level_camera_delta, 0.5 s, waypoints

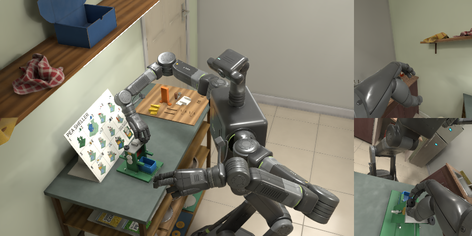R -211 1216 1483, 0 100 -1, 68 0 -73, 27, tips 15 26 124, 24 68 125, 6 68 126, -10 40 66, -21 39 60. L -62 875 849, -67 66 35, 73 50 47, 61, tips 15 -8 124, 24 -85 125, 6 -85 125, -10 -40 66, -21 -39 59. Base. Camera 1382, -2 59 80, 100 3 0

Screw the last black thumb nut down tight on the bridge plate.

R499500498500378501499t500500500i500499500m500499500r500500500l500500500 L500500499500500500501t500500500i500500500m500500500r500500500l500500500 B500500500
